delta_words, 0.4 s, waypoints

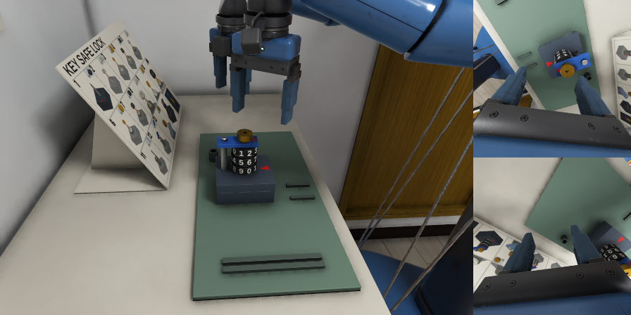R -7 264 697, 0 100 0, 76 0 -65, 60. L 46 228 493, 0 100 0, -88 0 48, 80. Base. Camera 426, 1 55 83, 100 -1 0

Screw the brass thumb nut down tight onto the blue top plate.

R away 1 L right 25 near 15 ccw 46 B500500500
